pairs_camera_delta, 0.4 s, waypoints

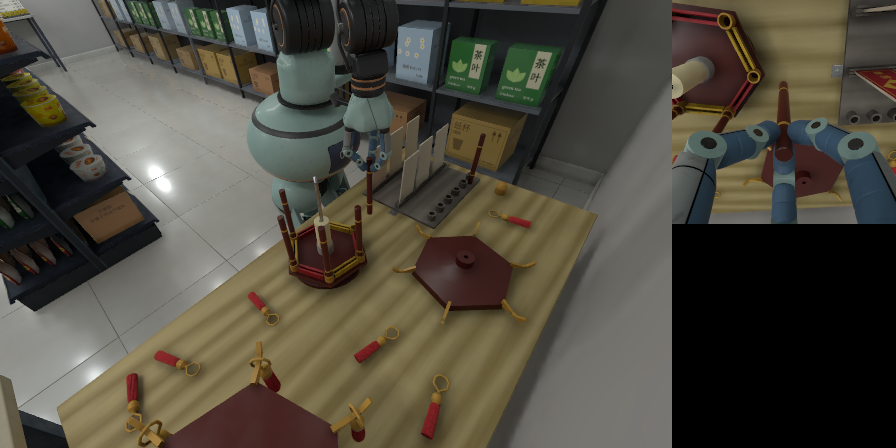R 71 -127 638, 9 71 70, 97 -23 10, 8, tips 0 -12 146, 10 6 146, -10 6 146. Base. Camera 562, -8 -72 -69

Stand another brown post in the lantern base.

position x=-41 y=+22 z=-12 rotation rx=-0.1 ry=-0.2 rz=+0.2 grip=-8 thumb thumb_x=+0 thumb_y=+13 thumb_z=-7 index index_x=-17 index_y=-9 index_z=-11 middle middle_x=+17 middle_y=-10 middle_z=-11 | base forward=+0 left=+0 turn_left=+0.0
